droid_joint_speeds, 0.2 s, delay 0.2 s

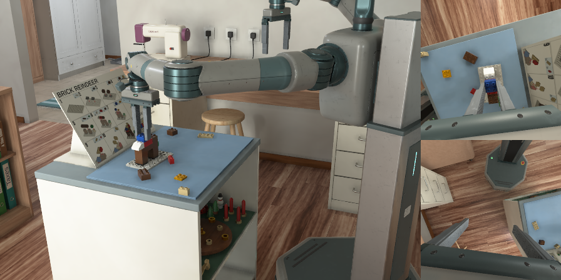R joints 116 33 -89 110 -64 97 -102, 506 -128 330, 0 0 -100, 0 100 0, 128. L joints 99 75 -101 96 92 -88 -53, 540 556 116, 0 0 -100, 96 28 0, 30. Torso joints 592. Camera -719 1439 685, 67 -65 -36, -70 -72 -2

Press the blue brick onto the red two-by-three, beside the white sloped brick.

[0.01, 0.02, 0.01, 0.04, 0.01, 0.00, 0.02, 0.00, 0.03, 0.02, 0.03, 0.05, -0.01, -0.05, 0.03, 0.65, 0.001]
